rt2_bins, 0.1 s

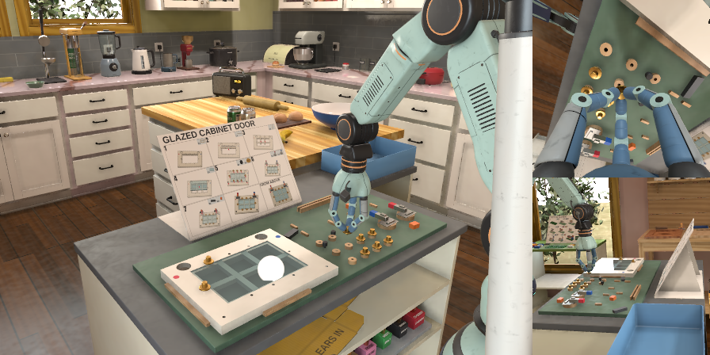R 398 -71 84, 1 0 -100, 100 -1 1, 7, tips 0 -11 146, 11 6 146, -10 6 147. Base. Camera -227 728 586, 71 -60 -35, -64 -77 0

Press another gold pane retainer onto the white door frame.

0 127 146 130 128 128 128 255 128 128 128 128 128 128 128 128 128 128 128 128
